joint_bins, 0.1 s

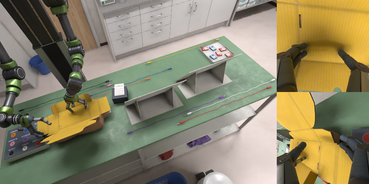R joints 16 13 74 80 -88 61, 624 -166 154, 47 55 -69, 11 -82 -57, 90, tips 0 -54 145, 12 53 147, -12 53 146. L joints -12 9 90 38 -85 97, 535 58 105, 13 0 -99, -6 -100 -1, 82, tips 0 50 146, 12 -49 147, -12 -50 146. Torso joints 787. Base. Camera 1289 301 1078, -57 17 -81, 41 91 -9

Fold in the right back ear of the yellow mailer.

127 130 124 128 129 126 180 128 128 128 128 128 128 128 128 128 128 128 128 128 128 128 169 128 128 128 128 128 128 128 128 128 128 128 128 128
